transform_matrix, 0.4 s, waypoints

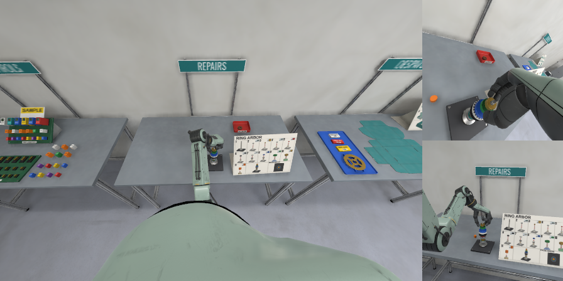R 616 -211 191, -1 0 -100, 37 -93 0, 36, tips 19 28 149, 31 84 150, 8 84 150, -13 48 75. Base. Head -18 51. Camera 102 -23 954, 60 -20 -78, -31 -95 0
matrix: 0.928 0.373 -0.012 0.616 0.373 -0.928 0.000 -0.211 -0.011 -0.004 -1.000 0.191; gripper: 0.036; thumb: 0.019 0.028 0.149; index: 0.031 0.084 0.150; middle: 0.008 0.084 0.150; ring: -0.013 0.048 0.075
base: 0.000 0.000 0.000
head: -0.317 0.890

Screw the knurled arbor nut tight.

matrix: 0.572 0.820 0.001 0.616 0.820 -0.572 0.000 -0.212 0.001 0.000 -1.000 0.191; gripper: 0.034; thumb: 0.019 0.029 0.149; index: 0.031 0.083 0.150; middle: 0.008 0.083 0.150; ring: -0.013 0.048 0.080
